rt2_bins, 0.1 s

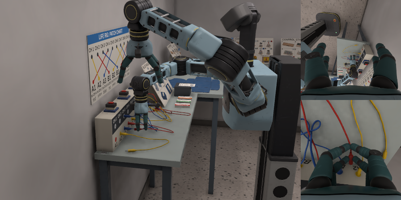R 491 -117 65, -2 0 -100, -10 100 0, 0, tips 19 -8 129, 19 5 129, -19 11 130, -19 -11 130. L 438 273 404, 2 -20 -98, 100 8 0, 112, tips 19 66 131, 19 -66 131, -19 -66 131, -19 66 131. Base. Camera 289 1290 638, 11 -95 -29, -99 -11 -1

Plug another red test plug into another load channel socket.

0 133 136 136 129 127 120 254 128 128 128 128 128 128 128 128 128 128 128 128 128 128 128 128 128 128 0 128 128 128 128 128 128 128 128 128 128 128 128 128 128 128
